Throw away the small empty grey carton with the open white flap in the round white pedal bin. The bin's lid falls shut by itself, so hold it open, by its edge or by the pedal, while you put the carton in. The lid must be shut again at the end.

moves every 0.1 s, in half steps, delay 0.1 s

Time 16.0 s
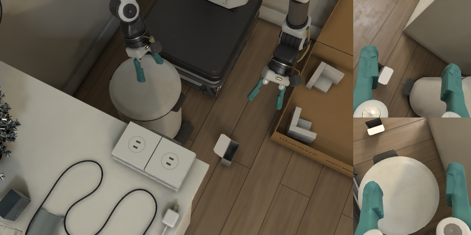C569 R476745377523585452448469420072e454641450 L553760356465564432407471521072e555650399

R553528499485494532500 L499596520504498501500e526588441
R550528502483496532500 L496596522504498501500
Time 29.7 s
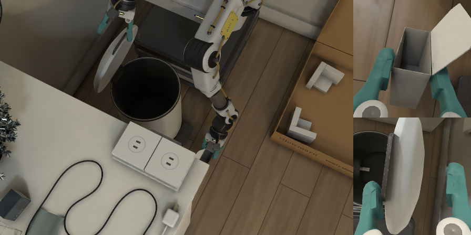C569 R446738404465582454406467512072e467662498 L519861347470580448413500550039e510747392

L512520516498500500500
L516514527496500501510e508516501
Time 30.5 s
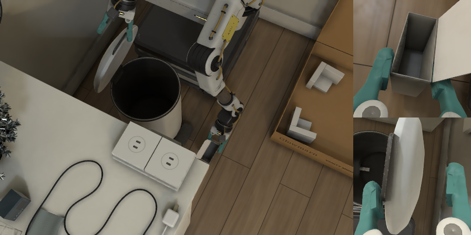C569 R446738404465582454406467512072e467662498 L525867356468577444413500550039e512754394

L500498500500500500497
hold
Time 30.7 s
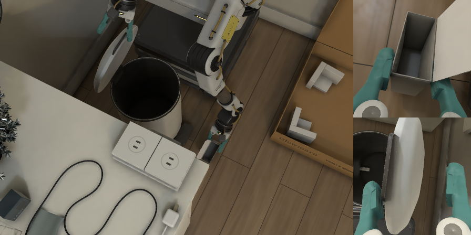C569 R446738404465582454406467512072e467662498 L525867356468577444413500550039e512754394

hold
L500498500500500500490
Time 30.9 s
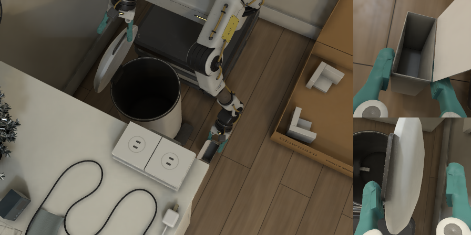C569 R446738404465582454406467512072e467662498 L525867356468577444413500550039e512754394

L500488500500500500490
L500466500
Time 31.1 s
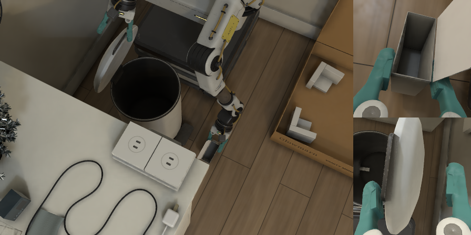C569 R446738404465582454406467512072e467662498 L525866356468577444413500550037e512754394

L500438500500498500510
L498412500
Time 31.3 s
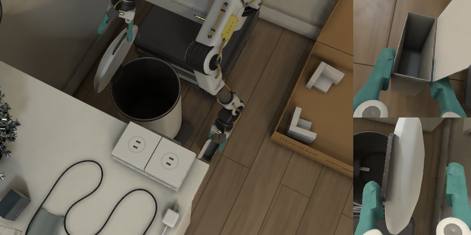C569 R446738404465582454406467512072e467662498 L525860356469577444413500549037e510749393

L494394501500496500500e470400495
L492388501500490500500e476390500
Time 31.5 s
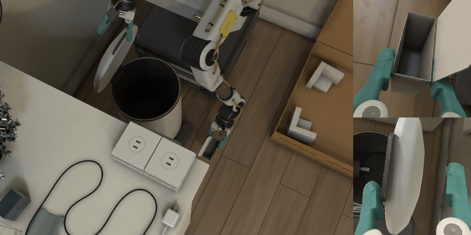C569 R446738404465582454406467512072e467662498 L524849356470577444412500548038e507738392

L490390500502488500490e478386511
L488390500502488500491e485388520
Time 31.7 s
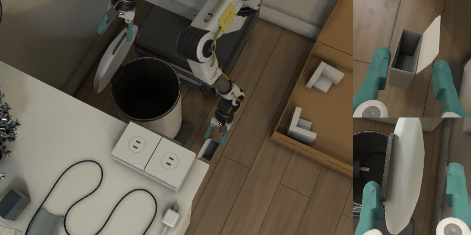C569 R446738404465582454406467512072e467661498 L523837356472577443410500544047e504726393

L486390502502486500500e491386529
L491428503
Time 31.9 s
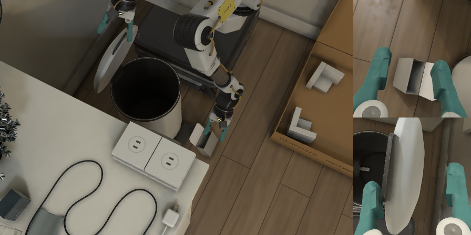C569 R446738404465582454406467512072e467662498 L522826357475578442408500539029e503714396

L498470500
hold
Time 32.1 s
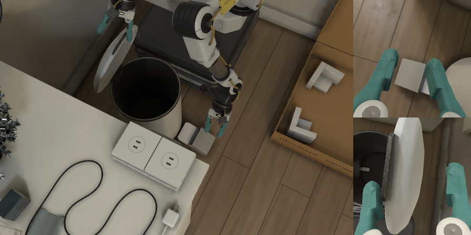C569 R446738404465582454406467512072e467662498 L522822357476578442408500538038e503710397

hold
L499502504502496502500
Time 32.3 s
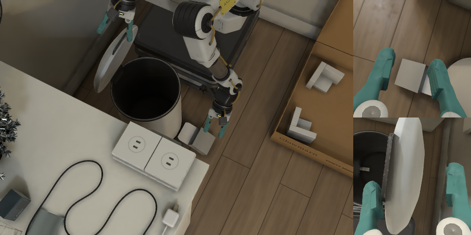C569 R446738404465582454406467512072e467662498 L522822356476578442408500538038e503711397

L499510508506488503500
L498520514509480506500
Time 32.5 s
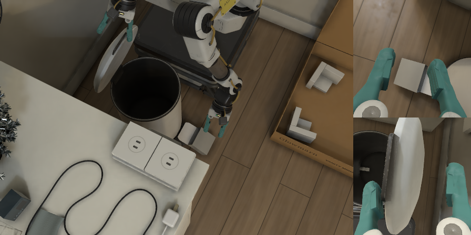C569 R446738404465582454406467512072e467662498 L521823357477579442406498534038e503711397

L497528518511472510500
L495532519513468510500
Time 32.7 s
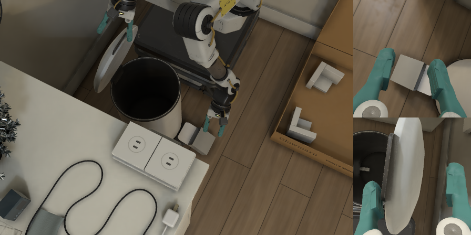C569 R446738404465582454406467512072e467662498 L521827359480580443403494525038e503712397

L495534519514466511500
L496534522514466511500
